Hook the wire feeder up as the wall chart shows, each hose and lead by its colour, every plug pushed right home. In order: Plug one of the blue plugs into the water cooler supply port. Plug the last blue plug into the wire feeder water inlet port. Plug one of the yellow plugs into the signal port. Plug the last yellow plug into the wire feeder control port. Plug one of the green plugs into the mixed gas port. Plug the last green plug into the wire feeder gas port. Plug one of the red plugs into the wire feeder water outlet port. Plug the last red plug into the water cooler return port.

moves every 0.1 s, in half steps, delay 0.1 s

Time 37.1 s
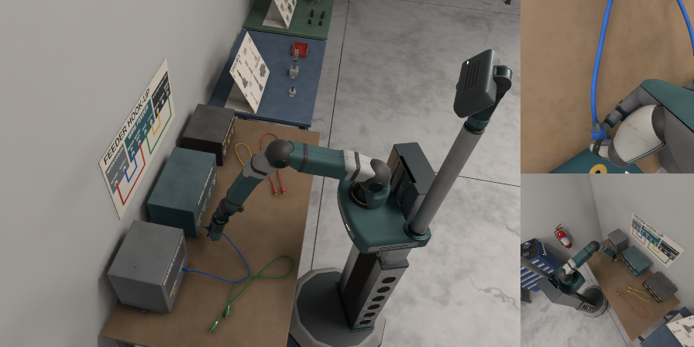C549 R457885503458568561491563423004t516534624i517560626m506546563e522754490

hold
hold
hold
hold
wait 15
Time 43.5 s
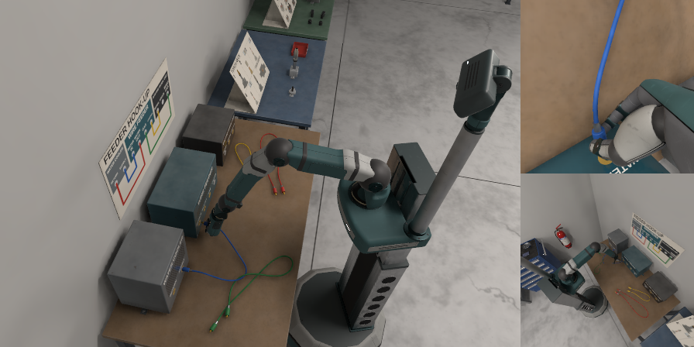C549 R454885509455565562490565425003t516534624i515561626m506546563e522755493

R493502496
R492502498
R491500500
R492500502
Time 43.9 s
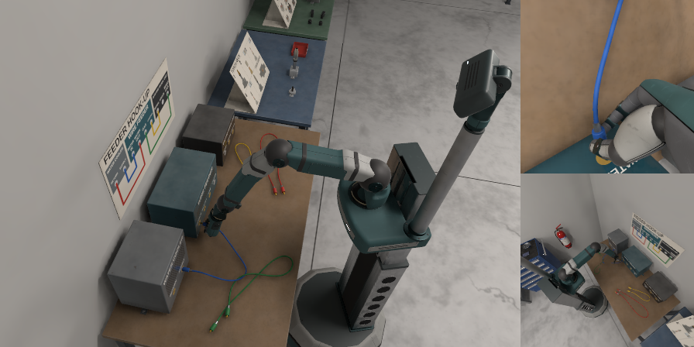C549 R452885508455565562490565424003t516534624i515561626m506546563e522756493

R492498502t499513495
R493498501
R491500500
R493500501t500516495i503482494
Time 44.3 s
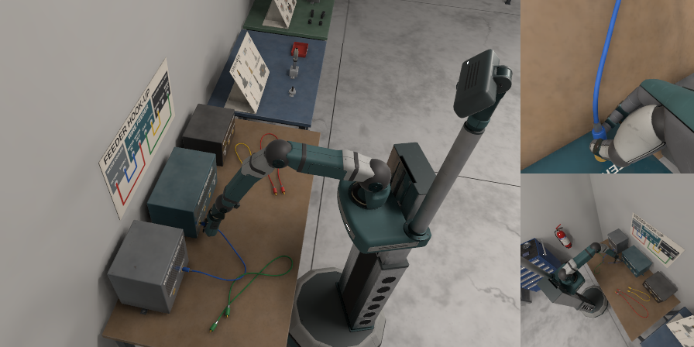C549 R451885508455565562490565424003t516535624i515561626m506546563e522757493

Rt500519493i504480492
Rt500521492i504477491
Rt500524490i504474489
R496500503t501530486i505468484
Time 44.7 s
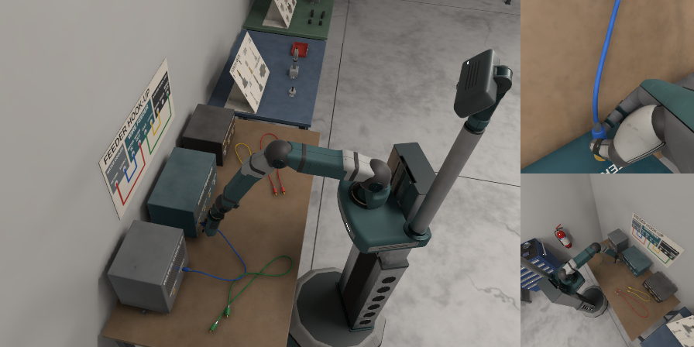C549 R451885509455565562490565424003t516535624i516561626m506546563e522757493

R494496506500504504500t502532485i507467483
R493494510499506506500
R488494509499506506500i505466482
R485494510497506505500
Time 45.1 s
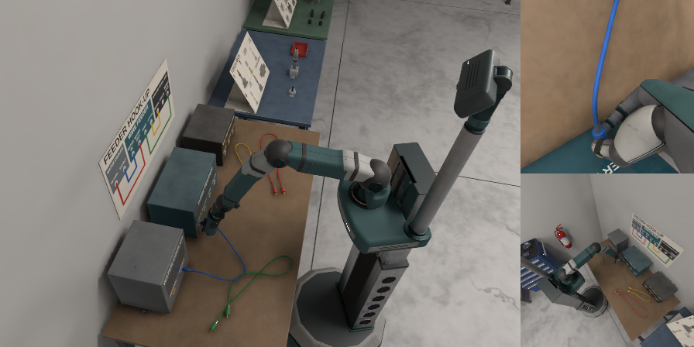C549 R450885510456564562486564424002t514536624i516560626m506546563e522757493

R485494510499506506500
R484494509499506506500
R481494510499504506500
R478494511
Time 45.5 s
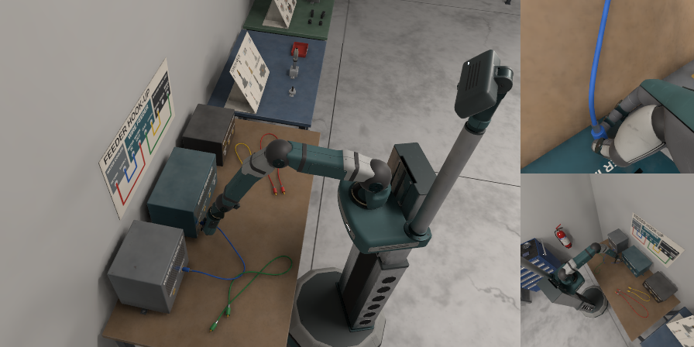C549 R450884510457564563482562424002t514536623i517561626m506546563e522757494

R475494512500502504500
R474494511
hold
hold
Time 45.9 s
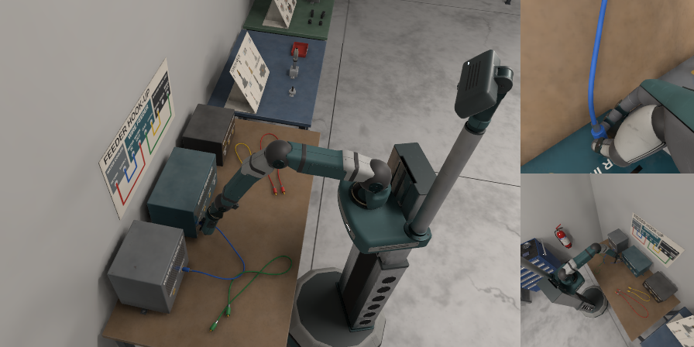C549 R448884510457564563481562424001t515537623i518561626m506546563e522758494

R490496506501500503500t503523490i502473488
R498498499500500500500t501508497i500490497
R501500498t500499500i499501500
R504500502t499497500i498503500
Rt500495500i500505500
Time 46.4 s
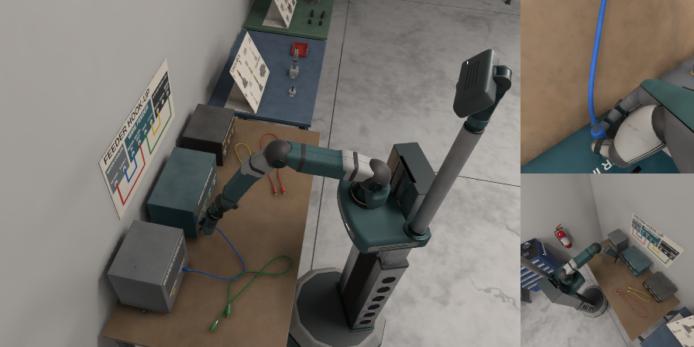C549 R449884510457564563481562424004t515535624i517563626m506546563e522757494

R502500501t500486500i499510499m500499505
R501498498t500488501i498511499m500499506
R503494495500498500500i498505499m500500506
R506488489t501497501m500500506
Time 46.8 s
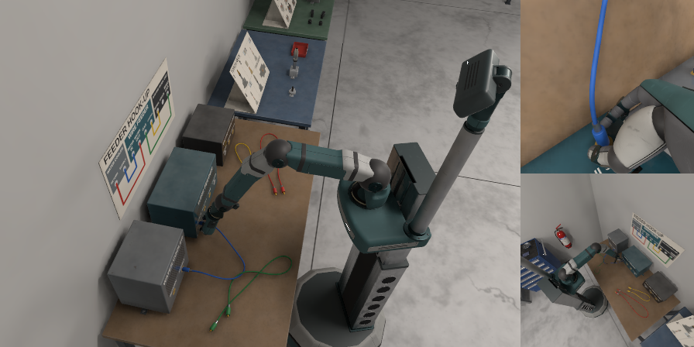C549 R449884510457564563481562424021t514523624i516574625m506545568e522757493

R509482484500498500500m500499505
R509478480500496500500i500498500m500499504
R513472475
R527464471495504502500
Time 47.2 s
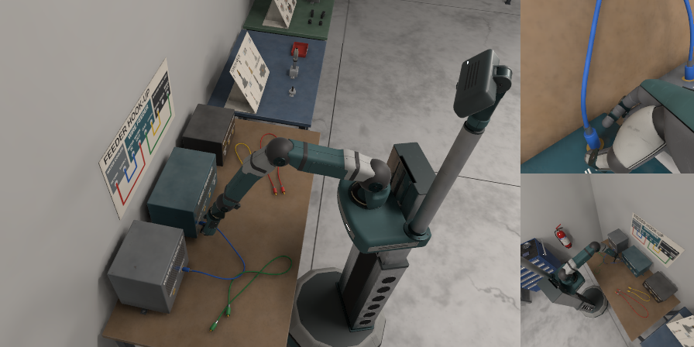C549 R451880506455564562483562423021t515521625i516572625m506544573e523751491

R547458468489514503500m500500501
R572460459485524508500
R595468451479528509500
R608482447477530508500
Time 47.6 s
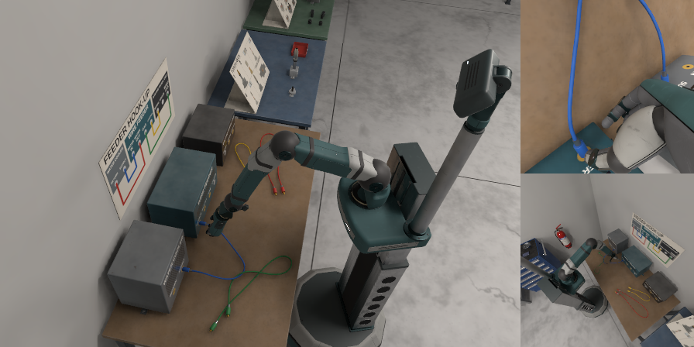C549 R463872498460568561471554421021t515521625i516572625m506544574e528737487

R611494446476530507500
R610504448476528507500
R610510448476526507500
R609518450474526506500
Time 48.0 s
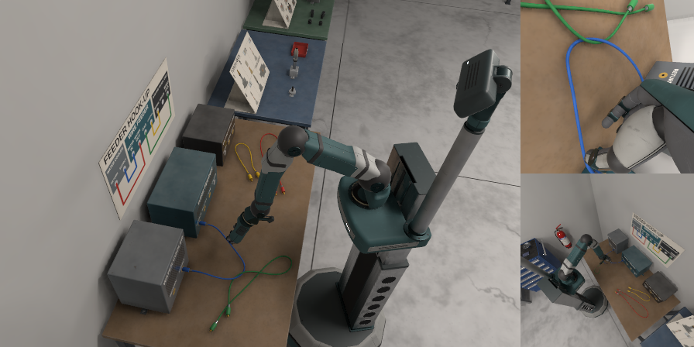C549 R487871486468576556451537421021t515521625i516572625m506544574e531732481

R609524450472524505500
R606532451472522505500
R605538452470522504500
R603550453469522503500
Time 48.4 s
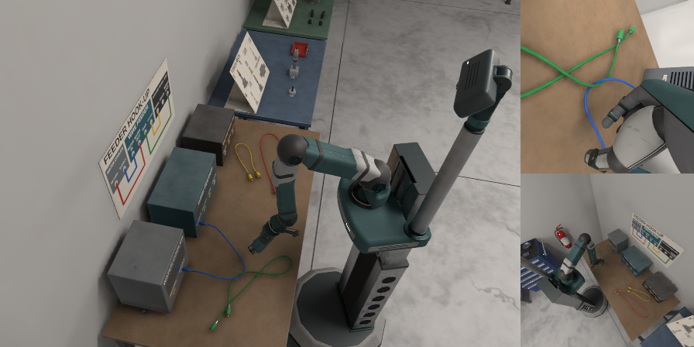C549 R511877476473585544436519426021t515521625i516572625m506544574e528739473

R595558458467522503500
R568560471472520501500
R539558482479518500500
R518546492488510501500
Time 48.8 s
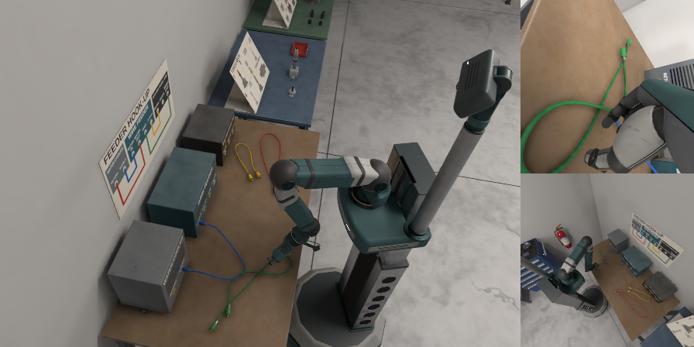C549 R528889468478593529424503435021t515521625i516572625m506544574e524760465

R506530497
R501518498
R500512500500502500500
R502506513500506500500
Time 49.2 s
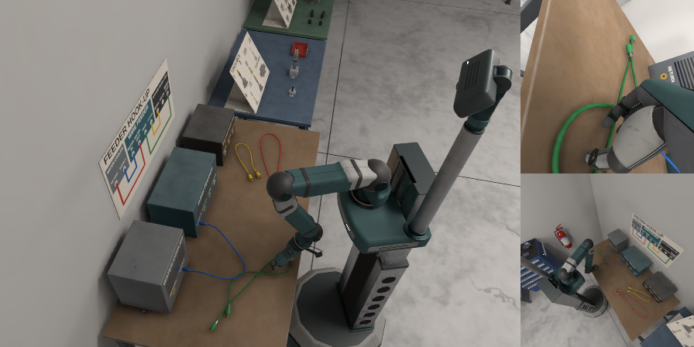C549 R530895467479594527422500437021t515521625i516572625m506544574e523766464

R505502528500510500500
R509500541500514500500
R512500550500518500500
R512500554500520500500
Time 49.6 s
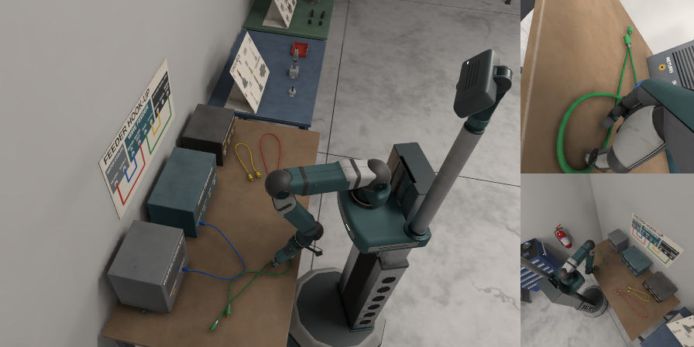C549 R531896472481594528418500442020t515522625i516572625m506544574e522767469

R513500557500520500500t500500499
R513500557502520501500
R513500557502522501500
R513500557500522500500t499499500
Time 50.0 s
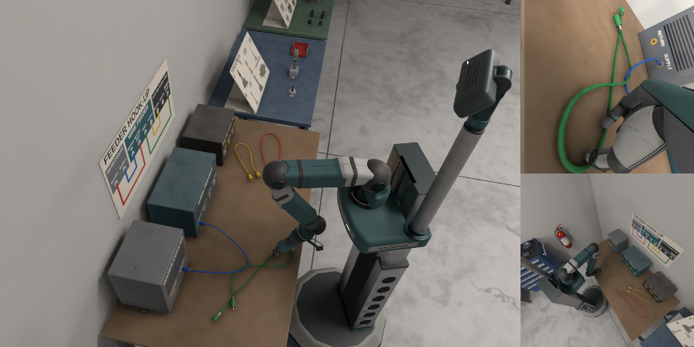C549 R534896485485594531410500457020t516523624i516572625m506544574e520770485

R511500556500522500500
R511500556500522500500t500502500i500498500
R512500559500524500500t500506499i500494499m500500498
R512500559500524500500t501509499i501491499m500500497
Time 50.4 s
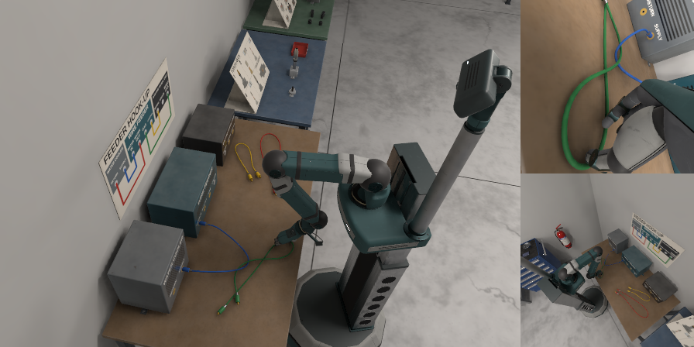C549 R536896497490594532404500473019t515523624i516571625m506544574e521771500

R512500559501522498500t500498500i499502500m500500501
R513500557501522498500t500495501i499505501m500500502
R512500559502524501500i499507501
R510500558502522501500
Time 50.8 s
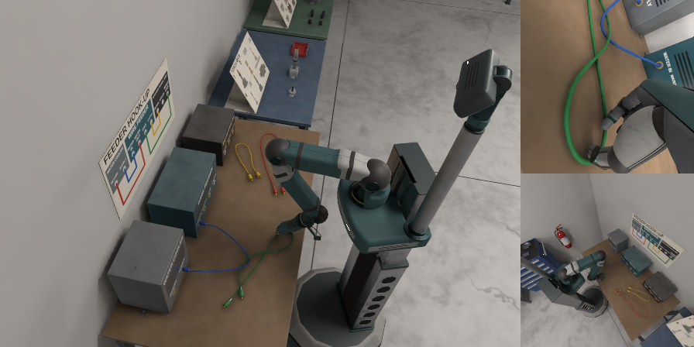C549 R539896508497594534401500490017t515524624i515571625m506544574e525770514

R512502559500522500500t500497501i499503500
R512502559500522500500t500496501i499503500
R512500559500522500500
R512502559500520500500t499495501
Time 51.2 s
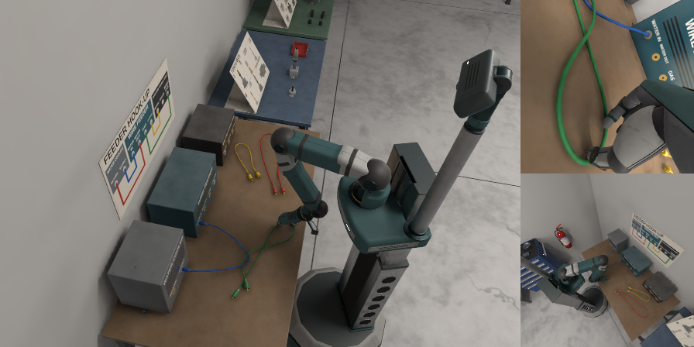C549 R541896520502594534400500506018t516525624i515572625m506544574e531768527

R512502559500520500500t499494501
R512502559500520500500
R510502558500518500500t499494501
R510502558500518500500t499493501
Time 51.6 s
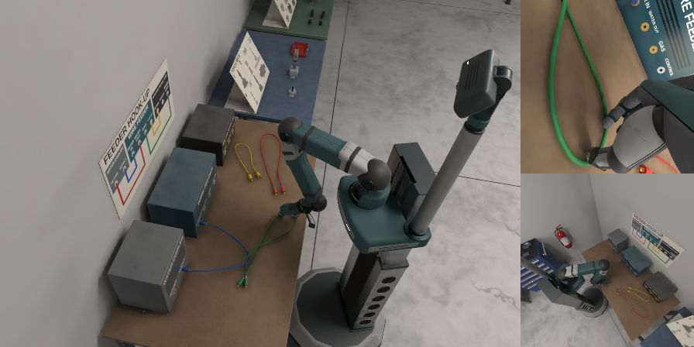C549 R544896532507594533402500521018t516524624i515571625m506544574e538766537

R511502556502518501500
R509502546502514501500i499504501
R506502535500510500500t498494500
R501504519
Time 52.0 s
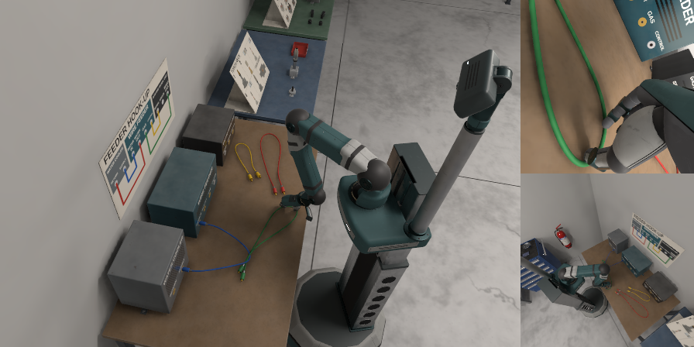C549 R546896543511594532405500532021t516521625i515572625m506544574e544763544

R501504507t498495500
Rt498496500
hold
R501504503500500500500t498497500
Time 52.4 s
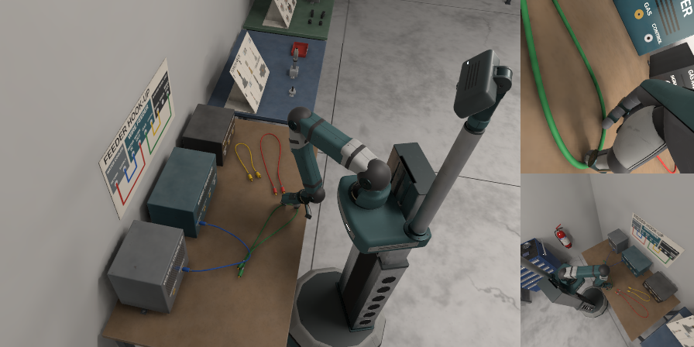C549 R546896544511594532406500534021t515520625i515571625m506544574e544763544

R507504508500502500500i500505501
R512504516500506500500t499497500
R517504523498510499500i500505500
R522504530498512499500i499505500
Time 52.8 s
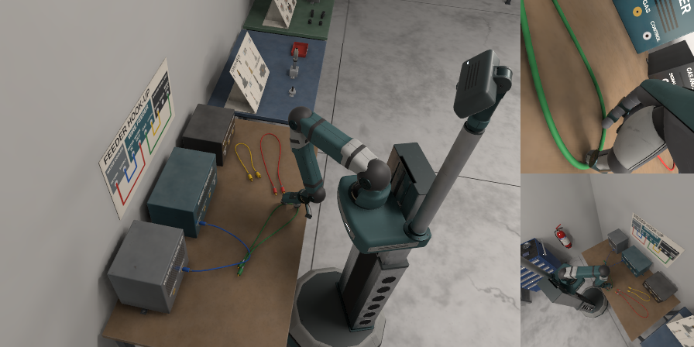C549 R548896546512594532407499537021t514522624i516572626m506544574e547763547

R526504532501512498500
R526504532501512498500t500496500
R523504533498512499500
R519504536498512499500
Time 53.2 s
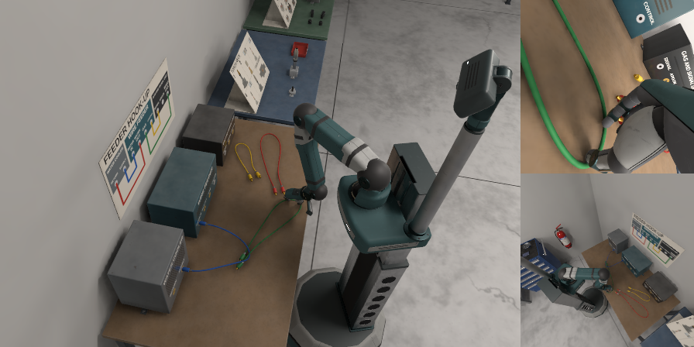C549 R552896552515594531410499545021t515522624i515573625m506544574e552763551

R517504536500510500500t500496501
R516504538501510498500
R516504538499510497500i499503501
R514504537498510499500
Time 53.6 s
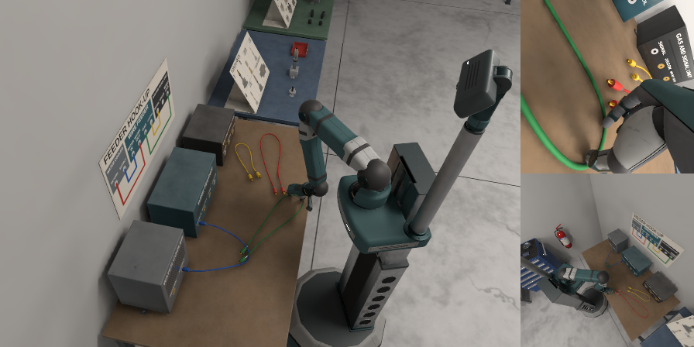C549 R555896559517594530414499551022t515521624i515572625m506544574e557761555

R511504533500508500500
R511504526500506500500t500498500
R508504515
Rt499499500
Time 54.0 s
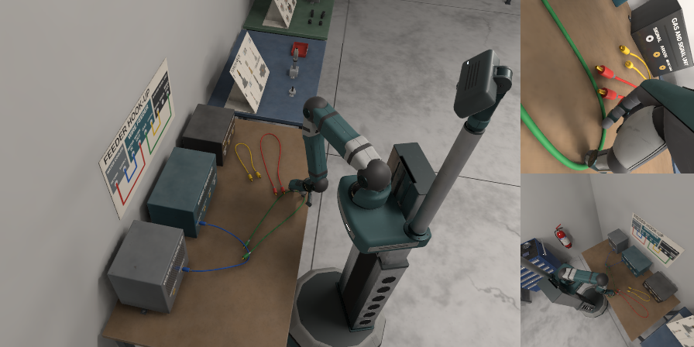C549 R557896564518594529417499556022t515521624i515571626m506544574e560760557

hold
hold
Rt500499501i499505500
R499492502
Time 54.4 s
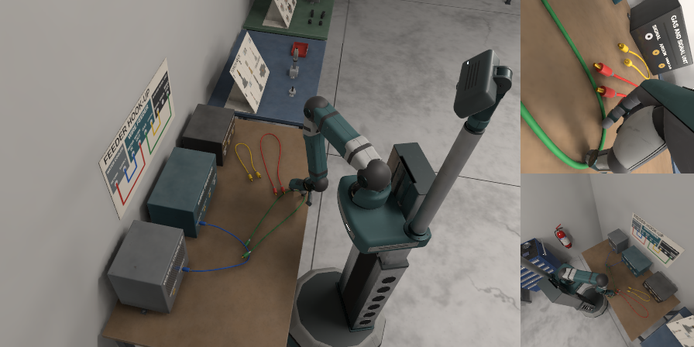C549 R557896565518594529417499556021t515521624i515571626m506544574e561760557

R494472499500498500500
R473448504500494500500i500502500
R447428514500488500500t500501500i500497500
R420428530500486500500t500502499
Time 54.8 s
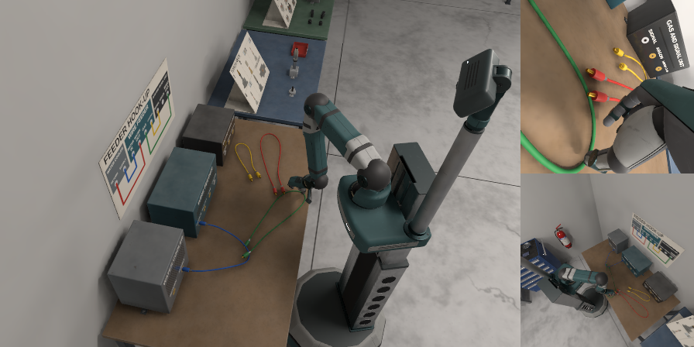C549 R553888565517594529415499553025t515520625i515576626m506544574e559749553

R405444542498486499500i500497500
R396464550498486499500
R391476555500488500500
R389486554500488500500i500499500
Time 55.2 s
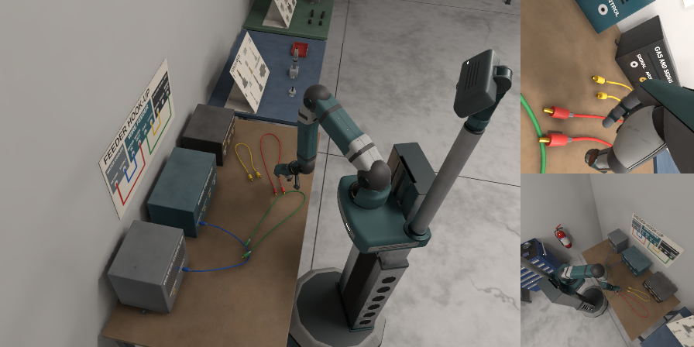C549 R533877575515594531410500544021t515522624i515573626m506544574e555738545

R389494554500490500500
R391506555500490500500
R391520555500492500500
R407532545501494503500
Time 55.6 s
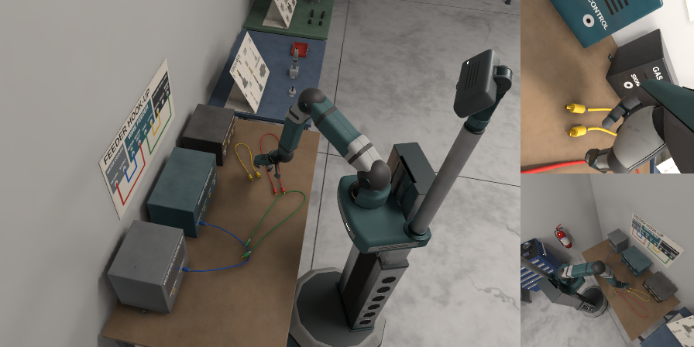C549 R510877587513594531407501537021t515522624i515572626m506544574e549745543

R434540530501496503500
R464534517
R486518504
hold
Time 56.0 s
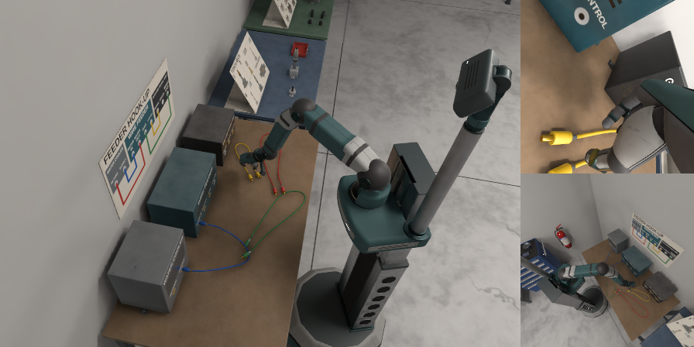C549 R497884594512594532406500535021t515522624i515572626m506544574e546754544

hold
hold
R503500499506500506500
R505500496513500514500
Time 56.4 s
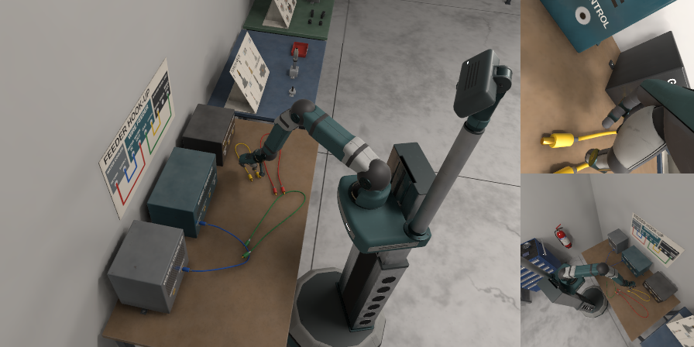C549 R497884594511594532406499535021t515522624i515572626m506544574e546754544

R509502491521500520500
R511504488523500524500
R511508488525500525500
R511512488525498525500
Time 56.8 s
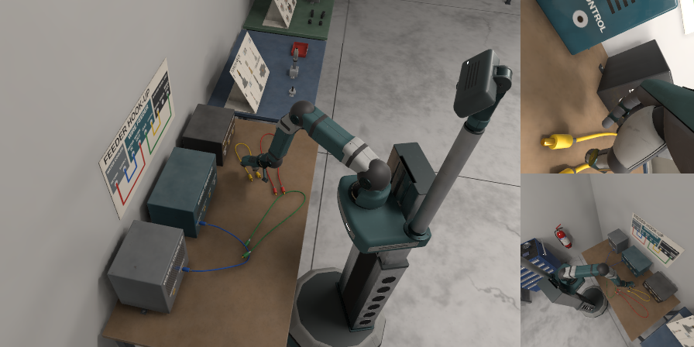C549 R498884592499590544407483534021t515522624i515572626m506544574e546757544

R510520490523500521500
R508526493518500517500
R505534496512500511500
R501536498
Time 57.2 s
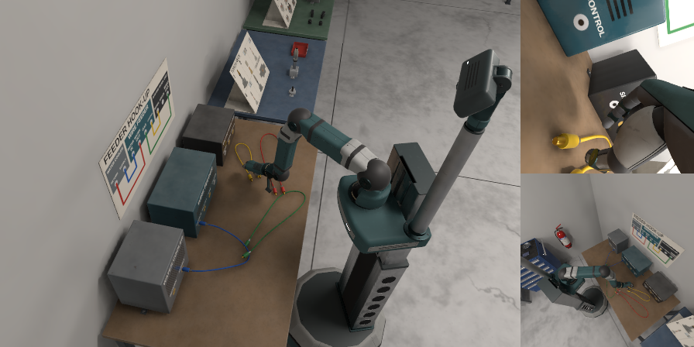C549 R500889591485580558412463529021t515522624i515572626m506544574e544770545

R495526497
R489514494500498500500
R476504489500494500500
R463502485499492497500
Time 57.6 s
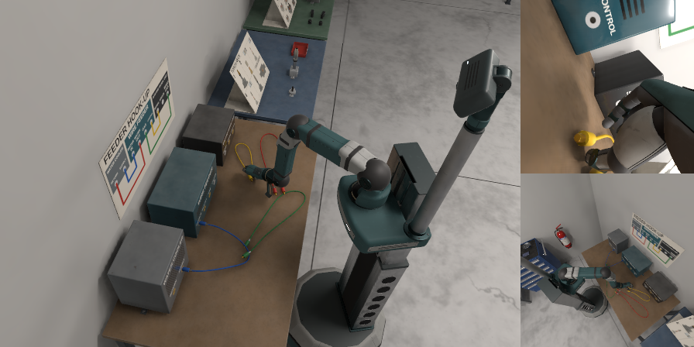C549 R498893590484579559412461527021t515522624i515572626m506544574e543774544

R457502486490492490500
R453502490481492481500
R449502498475494471500
R450504500471494466500
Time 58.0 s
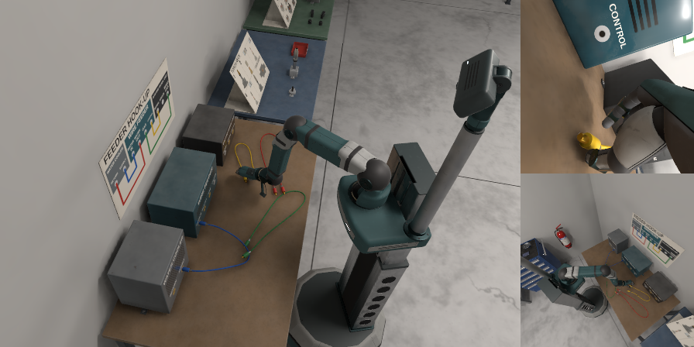C549 R489894588489585551407473525021t515522624i515572626m506544574e540770541

R463504501472496467500
R479502500477498472500
R491500500484500483500
hold
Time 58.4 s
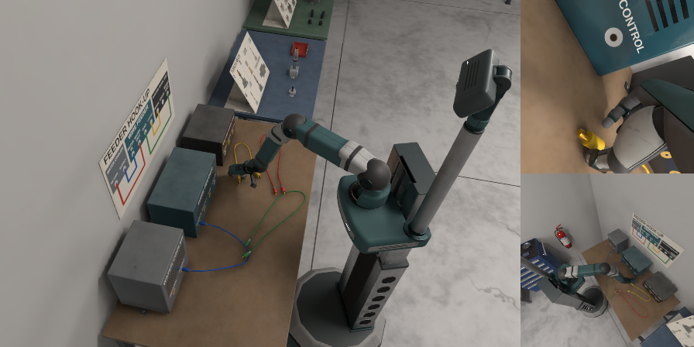C549 R483895588508594534403499525021t515522624i515572626m506544574e539767540

hold
hold
hold
hold
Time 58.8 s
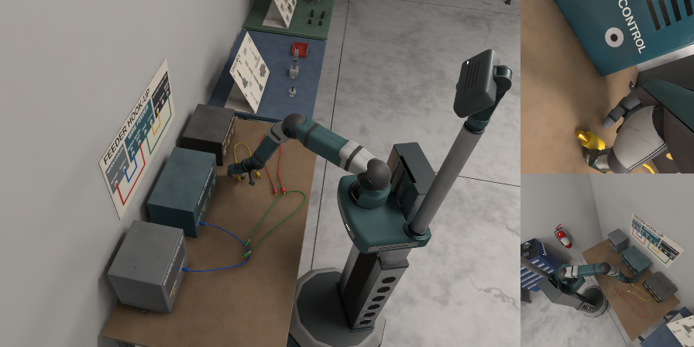C549 R483895587509594533403500526021t515522624i515572626m506544574e539767539

hold
R502496496503496499500
R504494493505492498500
R503498490507492499500
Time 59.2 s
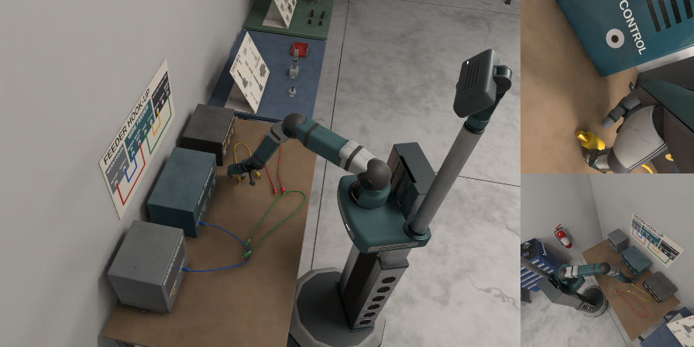C549 R483895587509593535403500523021t515522624i515572626m506544574e539766539

R504506488507492499500
R502508492
R502508496
hold
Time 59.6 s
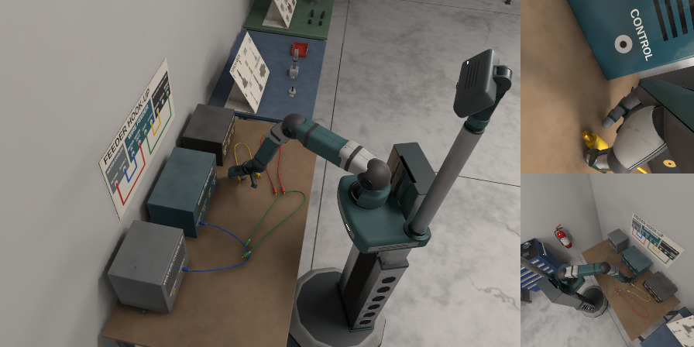C549 R484896585508592538402500520021t515522624i515572626m506544574e539767539

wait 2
Rt500504500i500493500
R499498502
Rt500504500i500493499
Rt500504500i501493499
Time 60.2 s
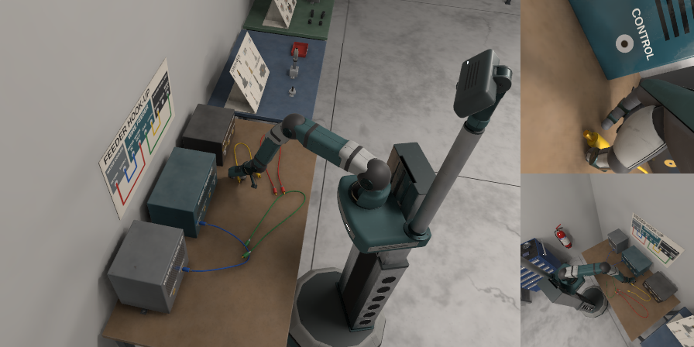C549 R484896586508592538402500520015t515525624i515567626m506544574e539767539

Rt500504500i501494500
Rt500504500
Rt500504500i500496500
Rt500504500i500495500
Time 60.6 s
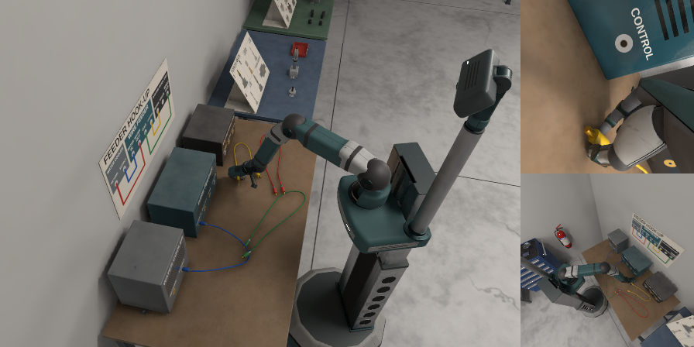C549 R484896586508592538402500520008t515529624i516561626m506544574e539767539

Rt500499500i500496500
Rt501510497i502490496m500500499
Rt502521493i504480491m500500497
Rt503530487i505474486
